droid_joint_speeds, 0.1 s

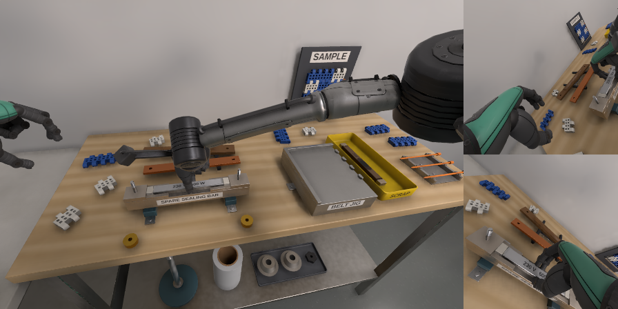R joints 113 22 -113 105 60 -68 93, 519 2 915, 0 -2 -100, 100 -1 0, 17, tips 15 29 124, 23 61 125, 7 61 125, -10 40 61, -20 38 54. L joints 131 85 -119 116 94 -36 1, 533 271 1047, 30 -18 -94, -81 47 -35, 50, tips 15 -14 124, 24 -79 125, 6 -80 126, -10 -40 66, -21 -39 59. Torso joints 238. Base. Head -12 31. Camera 146 -18 1300, 76 -17 -63, -20 -98 3

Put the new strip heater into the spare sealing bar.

[-0.01, 0.03, -0.02, 0.02, -0.03, 0.01, 0.01, 0.97, -0.012, -0.215, 0.076, 0.011, 0.098, 0.043, 0.007, 0.096, 0.045, 0.000, 0.000, 0.000, -0.004, -0.007, 0.012, 0.00, 0.00, 0.00, 0.00, 0.00, 0.00, 0.01, 0.48, 0.000, 0.000, 0.000, 0.000, 0.000, 0.000, 0.000, 0.000, 0.000, 0.000, 0.000, 0.000, 0.000, 0.000, 0.000, -0.001, 0.000, 0.000, 0.00, 0.00, 0.00]
